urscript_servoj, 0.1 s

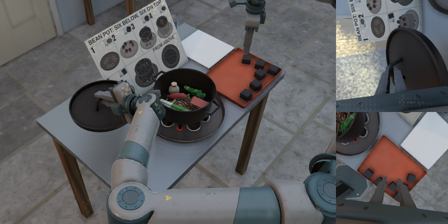R joints 104 49 -92 101 -79 97 -159, 605 -298 163, 0 0 -100, 51 -86 0, 33. L joints 96 51 -100 110 26 -60 -7, 808 287 183, 91 2 -41, -41 -1 -91, 12. Torso joints 567. Base. Camera 72 769 1040, 45 -50 -74, -75 -67 0
servoj([1.8227, 0.8589, -1.6050, 1.7547, -1.3845, 1.6852, -2.7721]) # right
rq_move(190) # right
servoj([1.6832, 0.8856, -1.7485, 1.9204, 0.4577, -1.0467, -0.1219]) # left
rq_move(232) # left
set_torso([0.567])
set_base([0.000, 0.000, 0.0000])

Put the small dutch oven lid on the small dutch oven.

servoj([1.8213, 0.8618, -1.6054, 1.7599, -1.3867, 1.6824, -2.7702]) # right
servoj([1.6974, 0.8137, -1.7198, 2.0576, 0.4522, -1.2305, -0.0480]) # left
rq_move(255) # left
set_torso([0.569])
set_base([0.000, 0.000, 0.0002])
